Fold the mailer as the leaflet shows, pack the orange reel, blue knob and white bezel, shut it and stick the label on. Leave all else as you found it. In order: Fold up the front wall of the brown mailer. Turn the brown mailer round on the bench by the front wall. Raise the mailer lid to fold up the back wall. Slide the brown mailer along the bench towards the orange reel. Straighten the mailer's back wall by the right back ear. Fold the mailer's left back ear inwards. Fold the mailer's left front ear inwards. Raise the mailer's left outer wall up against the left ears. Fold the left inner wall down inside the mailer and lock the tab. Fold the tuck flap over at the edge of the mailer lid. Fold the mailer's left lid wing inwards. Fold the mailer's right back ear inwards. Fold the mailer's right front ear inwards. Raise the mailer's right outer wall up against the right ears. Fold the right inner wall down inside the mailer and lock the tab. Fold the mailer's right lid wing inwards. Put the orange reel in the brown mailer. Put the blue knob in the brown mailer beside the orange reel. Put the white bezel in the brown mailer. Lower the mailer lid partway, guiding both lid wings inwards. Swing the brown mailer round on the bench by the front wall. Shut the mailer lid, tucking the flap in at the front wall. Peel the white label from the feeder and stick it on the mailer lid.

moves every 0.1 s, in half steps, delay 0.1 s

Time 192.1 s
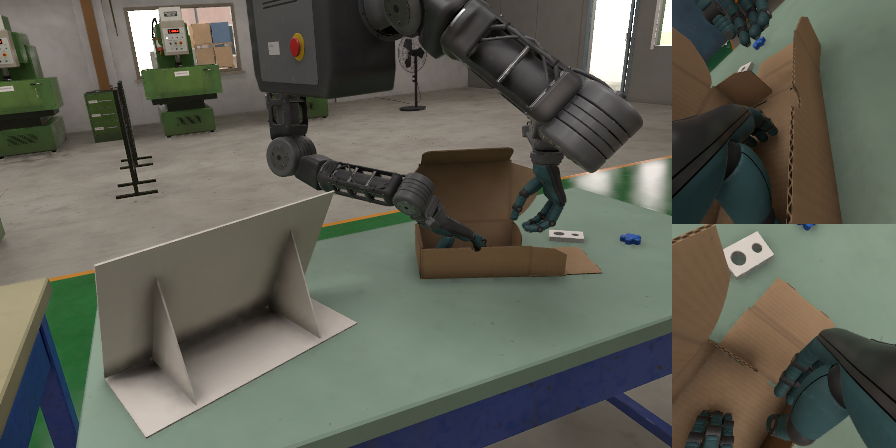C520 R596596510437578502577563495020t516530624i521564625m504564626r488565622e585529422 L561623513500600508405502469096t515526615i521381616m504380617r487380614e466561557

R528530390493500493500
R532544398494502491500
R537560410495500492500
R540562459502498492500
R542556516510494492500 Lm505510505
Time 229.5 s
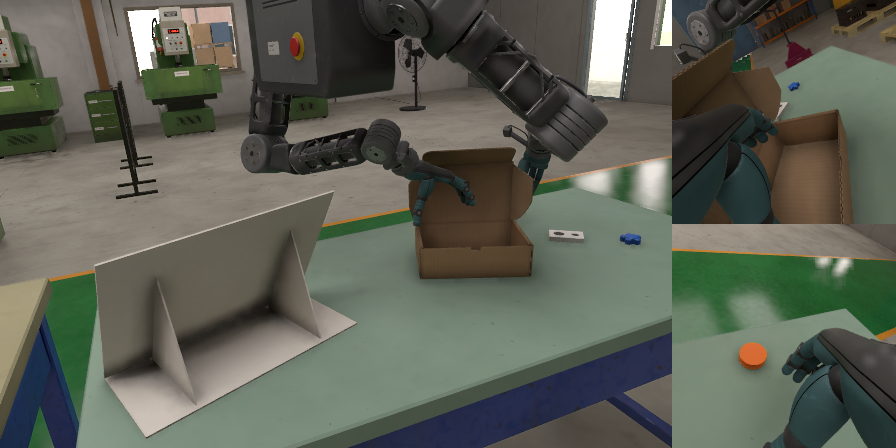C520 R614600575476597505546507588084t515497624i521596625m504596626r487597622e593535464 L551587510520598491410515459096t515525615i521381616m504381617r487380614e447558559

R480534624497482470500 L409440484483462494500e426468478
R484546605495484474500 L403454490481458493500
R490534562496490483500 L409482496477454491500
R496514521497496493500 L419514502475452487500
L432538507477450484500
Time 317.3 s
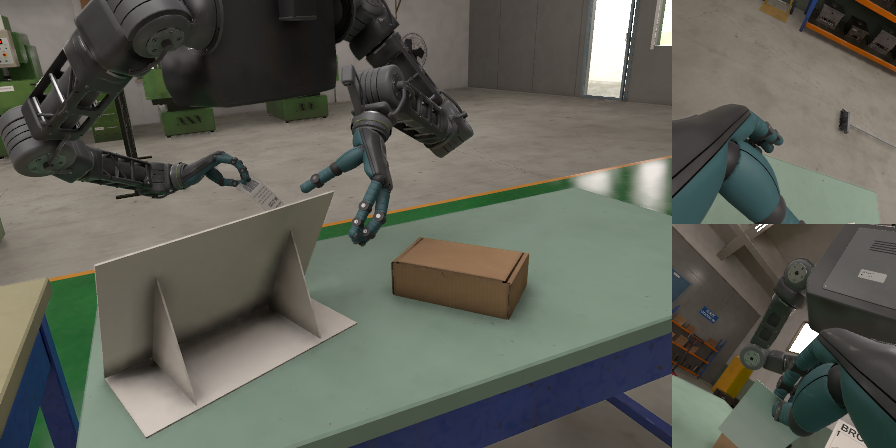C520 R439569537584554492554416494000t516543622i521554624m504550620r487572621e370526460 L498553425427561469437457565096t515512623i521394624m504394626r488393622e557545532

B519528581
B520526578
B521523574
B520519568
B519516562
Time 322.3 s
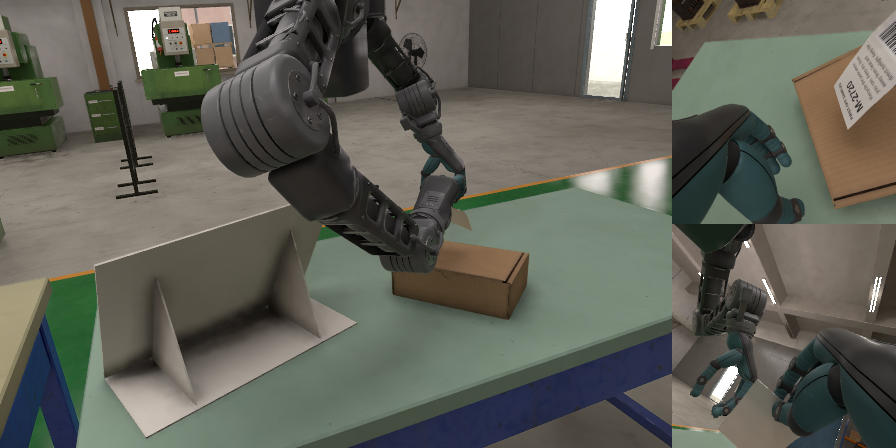C520 R546573475541547578527412538000t516543622i521554624m504550620r487572621e481512373 L551582519475597507408474530036t515479624i521428625m504428625r488427622e554533614

R554562531489506495500
R535538520
R513514506496502499500
hold
hold
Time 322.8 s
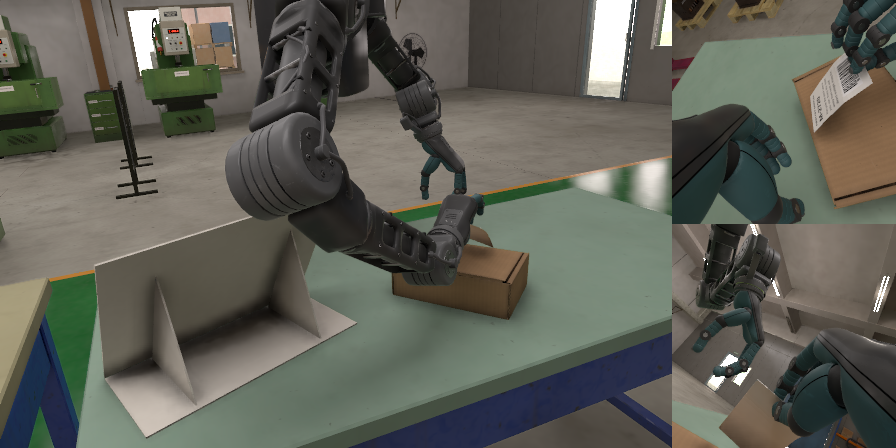C520 R556584480545550574526413542000t516543622i521554624m504550620r487572621e482526381 L551582519475597507408474530036t515479624i521428625m504428625r488427622e554533614

hold
hold
R498498498
hold
hold
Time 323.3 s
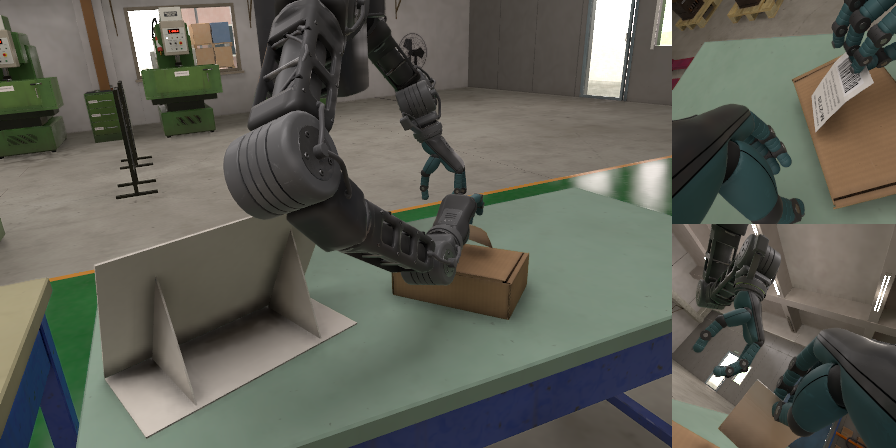C520 R555583480546550574526413543000t516543622i521554624m504550620r487572621e482526380 L551582519475597506408474530036t515479624i521428625m504428625r488427622e554533614

hold
R503502496497492492500 L503506479498500498500
R505506491492484485500 L506512457496500497500
R506508487488480481500 L509516444495502495500
R505508491488480483500 L507516447495502495500e512518456
R502512498493488491500 L506518451493500495500e511516458
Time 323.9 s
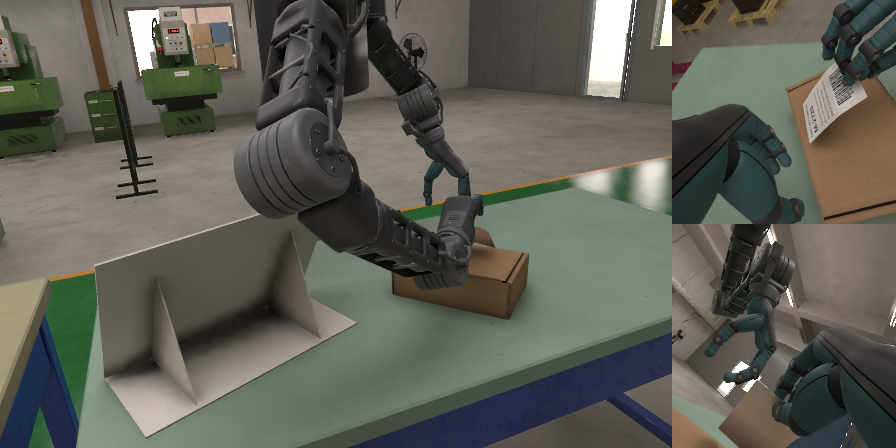C520 R556584478543550575514414549000t516543622i521554624m504550620r487572621e486525380 L552584511477597504408477531036t515479624i521428625m504428625r488427622e555537608

R502516500499496496500 L508518451493500495500
R495522495 L508518451494502497500
R493522491504500498500 L508518451493502495500
R492526487504500498500 L508522453495500495500
R492528487506500497500 L504524455496500497500
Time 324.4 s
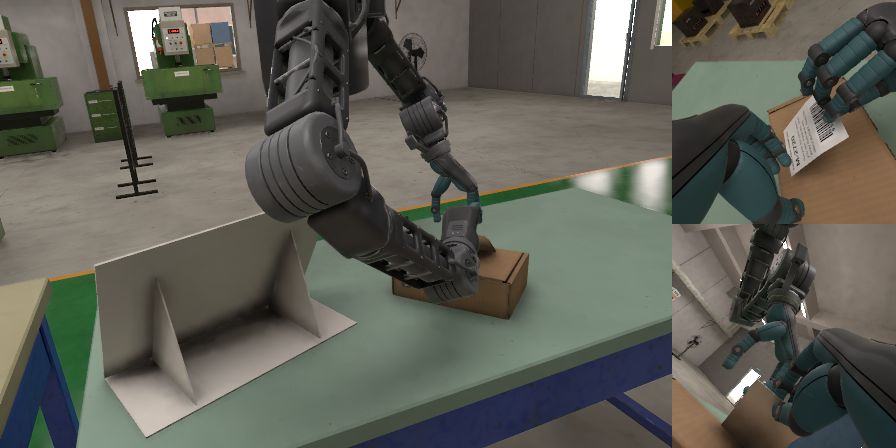C520 R555589477542549577507414551000t516543622i521554624m504550620r487572621e488527381 L555589498481598499407482533036t515479624i521428625m504428625r488427622e556541597

R492528487506500497500 L503526463496500497500
R494528489505500495500 L505526473
R495528491506500497500 L502528486498500498500e500504488
R497522492504500498500 L501532496
R498512496 L500530500
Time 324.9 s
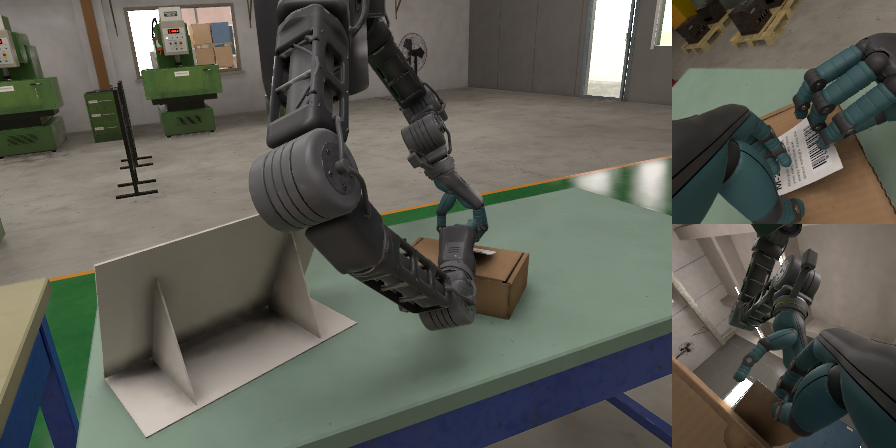C520 R553596474543544579504412546000t516543622i521554624m504550620r487572621e488532384 L556596489484599497407486534036t515479624i521428625m504428625r488427622e556545590

R500504500 L500524500
R500500500 L498524500
L496530502
L495534505i500496501
L493534505i500494502m500498501
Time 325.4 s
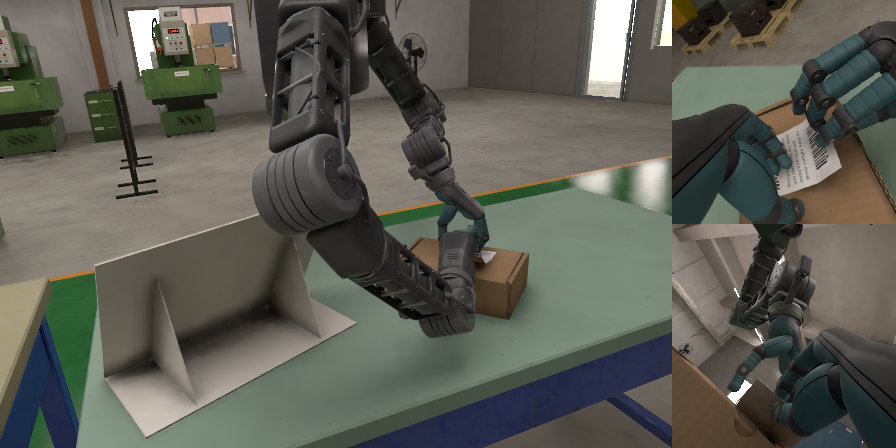C520 R553598474543543579504411546000t516542622i521554624m504551620r487572621e488533385 L557601489485599495407487534033t515479624i521432624m504429624r488428622e554545590

L491534505i500492502r499497500
R498496496502500500500 Li500490503m500495503r499496501
L489532507i501488503m499494503r499495501
Li501486503m500493504r500494502
Rt499514494i499493497m501498499 Li501485503m500492504r500493502
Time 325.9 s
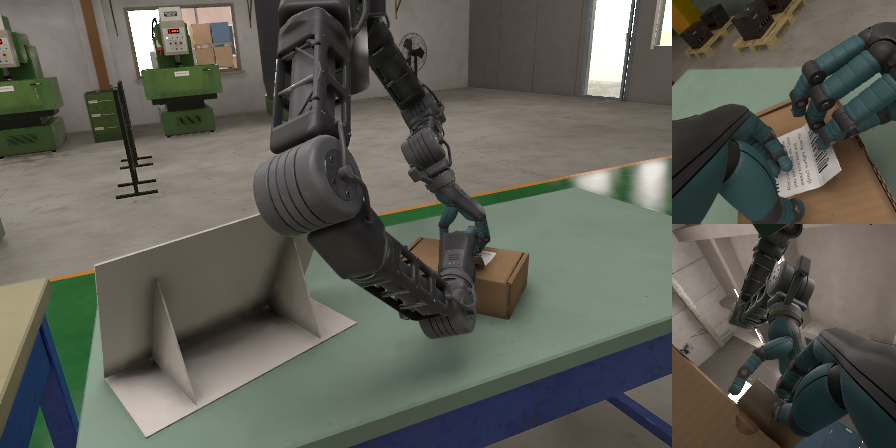C520 R554598474543543579504411546000t516542622i521554624m504551621r487572621e488534386 L557601488486599494407489534031t515479624i521435623m504432623r488430620e554546590

R498492496t500505498i500498499m500499500 Li501483504m500491505
R498490496502500502500t500499500i500501500m500501500r500501500 Li501482504m499491505r499493502
R499490494508500513500t500497500i500503500m499502499r500504500 Li501481503m499490505r499492502
R503490490516500526500t500497499i500505500m500505499r500506500 Li501480502
R504496487520500532500t499492500i500509501m500510502 Li501479502m499490505
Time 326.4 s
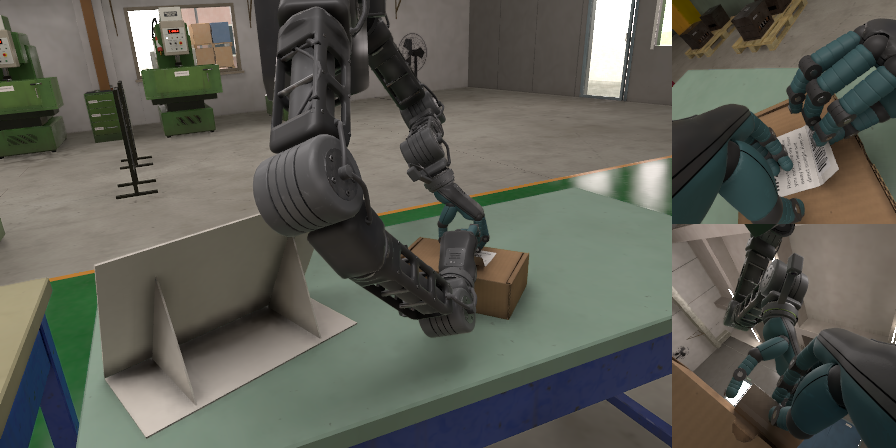C520 R554597474540542581509410542004t517536624i521556624m504553621r487575621e488533385 L557601488487599495407489534033t515479624i521433625m504430624r487428621e554546590

R504498485520500532500t497492500i500508501m500510504r501500500 Lm500490505
R502500482520500532500t496492500i500506501m500508504r500495500 Li501479501m500489505
R501500480518500532500m500505502r500492500 Li501478501r500494502
R497500476511502523500t496498500r500491500 Li501478501m500489505
R490498473t496502499i500501500 Li501479500
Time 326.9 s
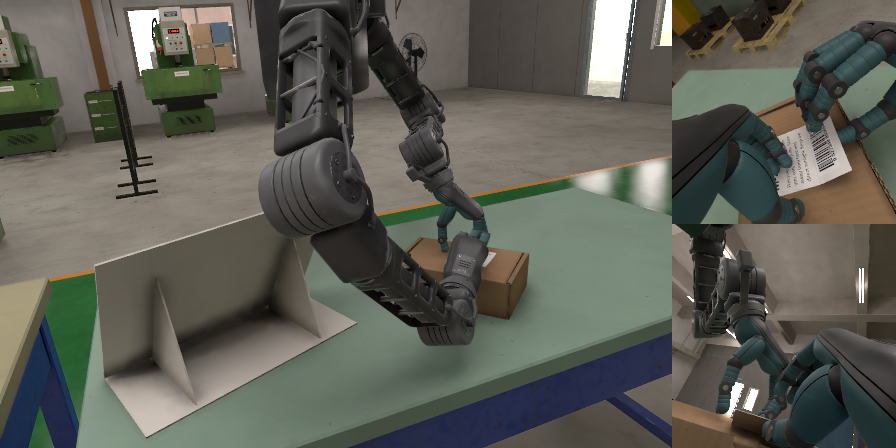C520 R554597472529537588535410526029t517522625i521565625m504565625r487571621e489535386 L556601489487599495407489534035t515479624i521429626m504429624r487427622e554546590

R481492466493500491500t496505499 Lm500489505
R477488461485498478500t497507498 Lm499488505
R479490462486500482500t499507499 Lm499488505r499495501
Rt502503500 Li501486501
Li501488501m500486505
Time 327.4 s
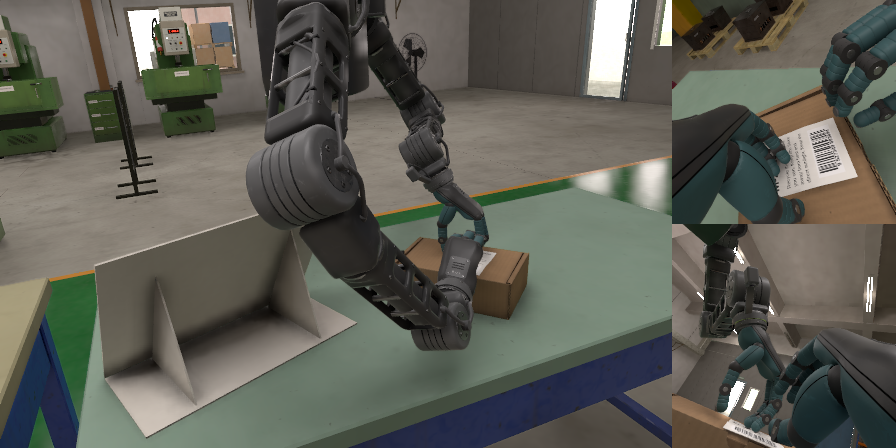C520 R551596466533539586526409532024t512527624i521566625m504566625r488567621e487530383 L557601488487599495406490534038t515479624i521423625m504430625r487427622e554546590

Li501489501
Li501490501m500485505r500495500
Li501491501
R498500498 Li501492501r500496500
R496500499 Li501493501m500484505
Lm500483505r500499500
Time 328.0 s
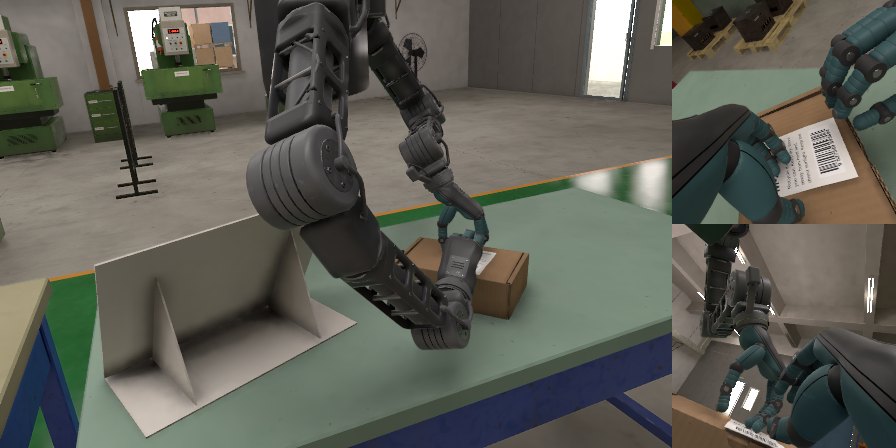C520 R551596466533539586526409532024t514528624i521566625m504566625r488567621e487530383 L557601488488599494406490534038t515479624i521423626m504430625r488424622e554546590

Li501494502
Li501495502m500482505r499500500
Lm501481504
R488512483486506500500 Li501495501m501480504r500503500
R471534459458516499500 Li501496500
R466554454453518498500 L491532507i500496500m500479504
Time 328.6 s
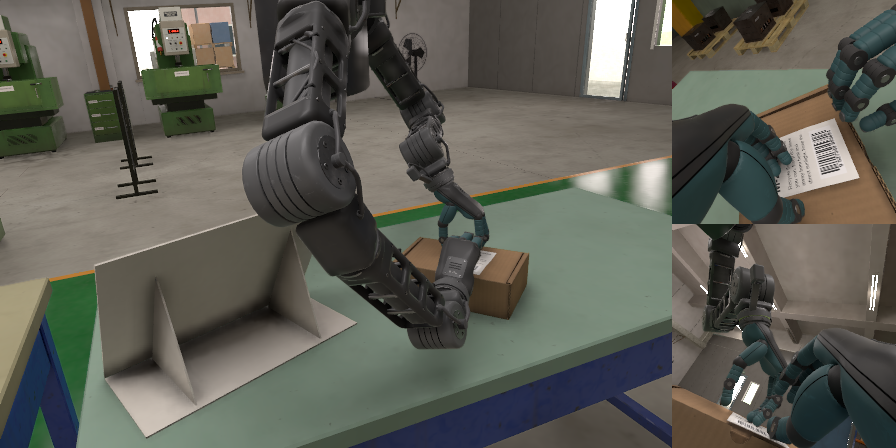C520 R549598464536546581527412538024t514528624i521566625m504566625r488567621e486529382 L557601488488599494406490534037t515479624i522425626m504430625r487426622e554546590

R480566472474510499500 L491524511i500497500
R498560500494504499500 L487520512505500507500i500498501m500479504
R510540517 L485518508i500501500
R509520519 L477518495i499504500e498504486
R503508510 L473518479i499505499
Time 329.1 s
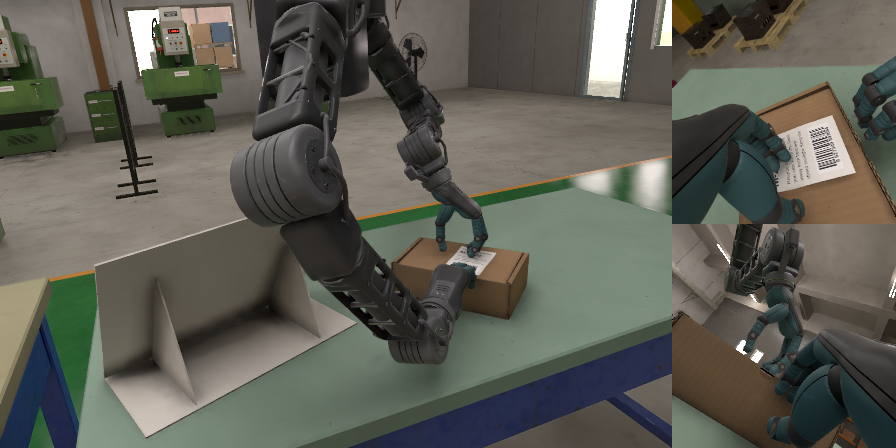C520 R547611460542558570530419550024t514528624i521566625m504566625r488567621e483530383 L556601489487599495406489533042t515479624i522421627m505424626r487427622e554546590

R500502500 L467518462i500504499m500488503
Rm500501501 L461518449i500503499m501489504
L461518451m502493504
Rt501500500 L462520457m502495504
L467508466m503498503e493508465
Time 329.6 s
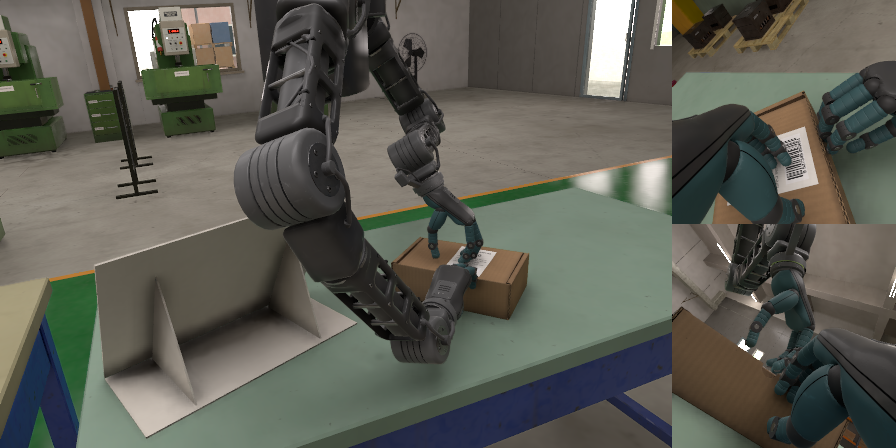C520 R548612461542558570530419550024t514528624i521566625m504566625r488567621e483531384 L549600479487599496406489532042t515479624i521427625m502418627r487427622e552549580

L480486482m503500502e504500483
L509474511m503503501e514490514
L552474540m501507498e525478549
L580492560m500509497e527468571
L587510565m499507497e524466574
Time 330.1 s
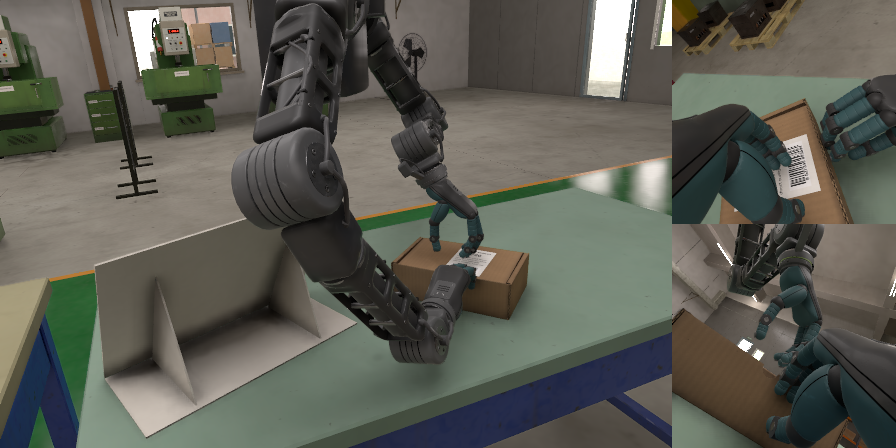C520 R547612461541559570530419550024t515528624i521566625m504566626r488567621e483531384 L550596479485599496407487533041t515479624i521427625m505421628r487427622e554548579

L563526548
L529538520
L499532492
L483518474
L471514465
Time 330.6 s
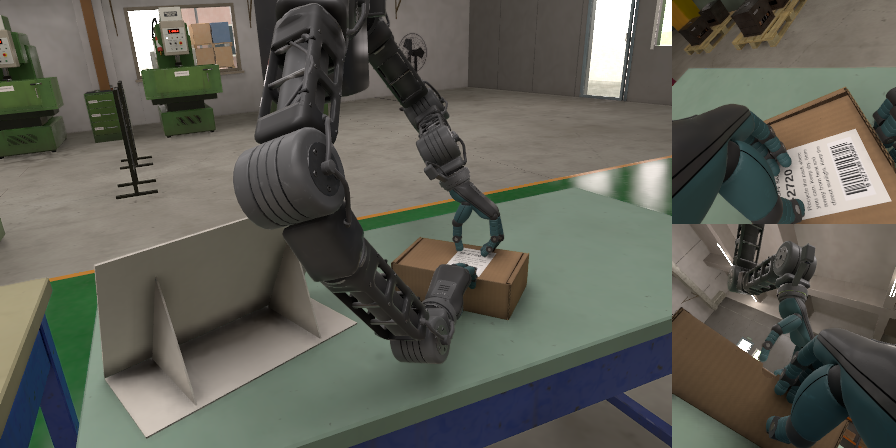C520 R548612461542558570530419550024t515528624i521566625m504566625r488567621e483531384 L564601488485599496406487533035t515479624i521429625m504431624r487428621e556544590

L466514458m500496502
L466514456i501498501m500495502e494514454
L464512454501500504500m500495503
L464512454m501494503r501498501
L464512454
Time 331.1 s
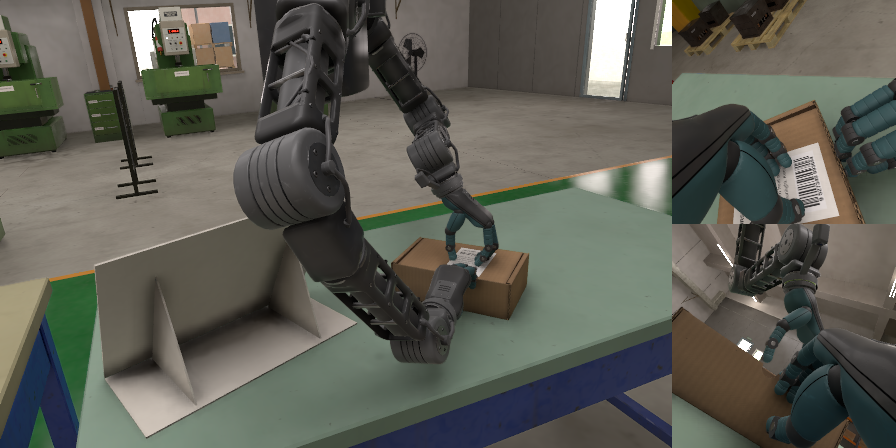C520 R548612461542558570530419550024t515528624i521566625m504566625r488567621e483531384 L557601477485599496406487533035t515479624i521429625m504430624r487428621e555547579

L473510465m501493503
L483510480i500497501
Lm500492503
hold
Lm500492503
R495500491 L496498499m501491503r499499500
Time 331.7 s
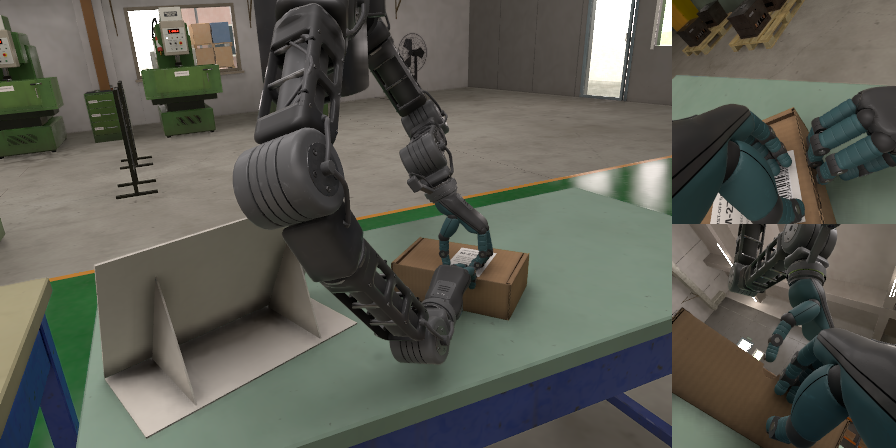C520 R547612461542558570530419550024t515528624i521566625m504566625r488567621e483531384 L554601472485599496406487533035t515479624i521428626m504430625r488427622e553549572

R484500474 L496474499
R484484452 L498450516i501500500m500492502e516490514
R497454432 L502434550i500501499m499501499r500501500e522482546
R512432424 L504436580i500502499m499505498e518478574
R523424426 L504444596m500506498e510476590
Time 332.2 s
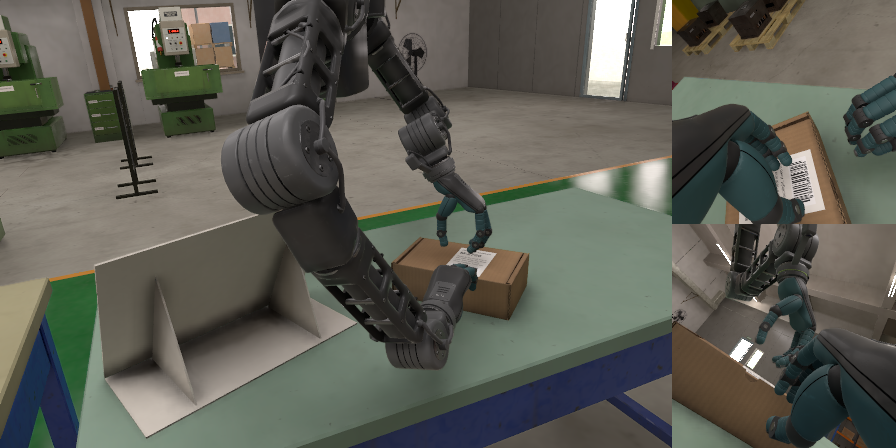C520 R546606450541559570530419551024t515528624i521566625m504566626r488567621e482524379 L554591479484599496407486533039t515479624i521427625m504423627r487427622e555548576

R517440447 L503452598e504472594
R509470475 L503456598e498468595
R501494496 L502468576e497472573
L499486538e498484534
Le499496506
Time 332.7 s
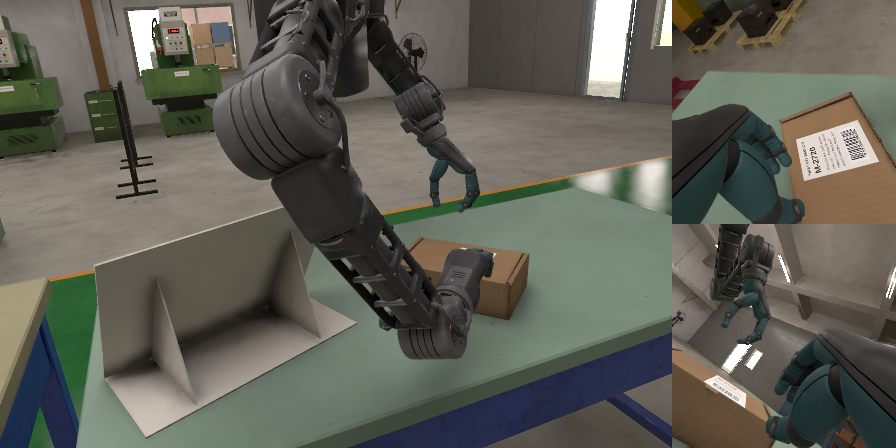C520 R549596441541559570530419550024t515528624i521566625m504566626r488567621e483512373 L554580501484599496407486533037t515479624i521428625m504427625r487427622e556540600

L499500496
hold
hold
hold
R502502500
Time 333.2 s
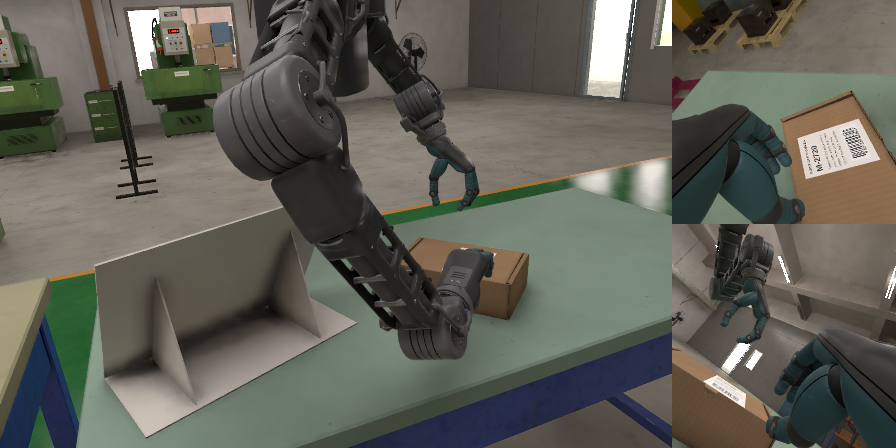C520 R549596440541558570530419550024t515528624i521566625m504566626r488567621e483512373 L554579502484599496407486533037t515479624i521428625m504427625r487427622e556540601

hold
hold
hold
hold
hold
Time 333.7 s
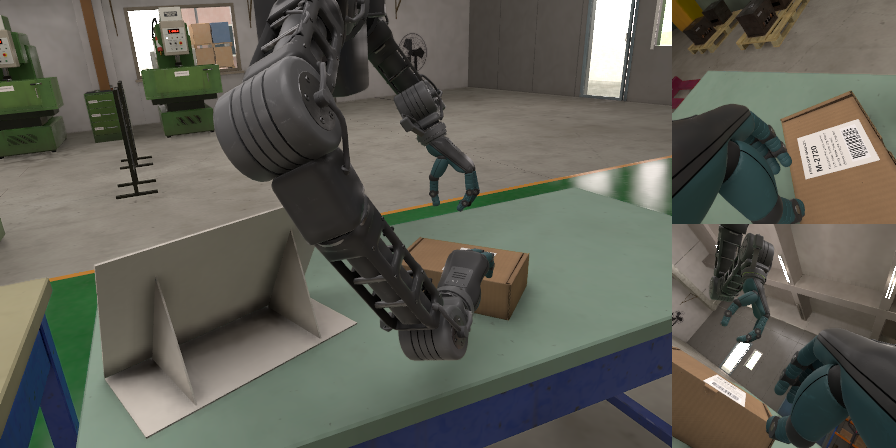C520 R549596441541558570530419550024t515528624i521566625m504566626r488567621e483513373 L554579501484599496407486533037t515479624i521428625m504427625r487427622e556540601

hold
hold
hold
hold
hold
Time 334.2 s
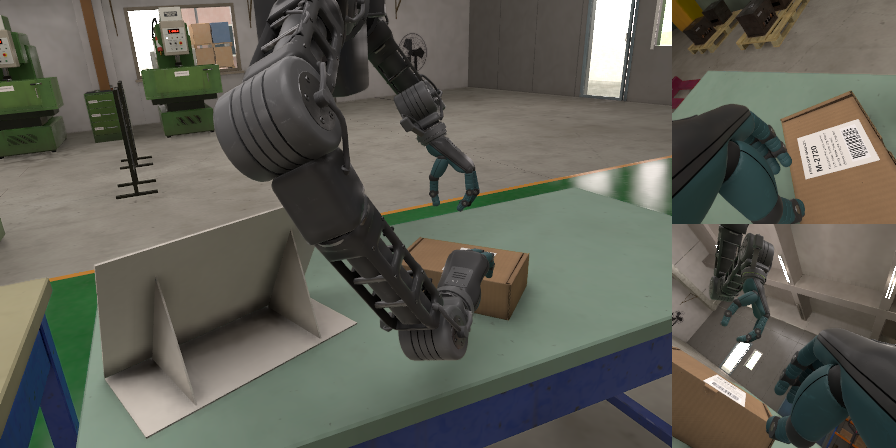C520 R549596440541558570530419550024t515528624i521566625m504566626r488567621e483513373 L554579501484599496407486533037t515479624i521428625m504427625r487427622e556540601

done
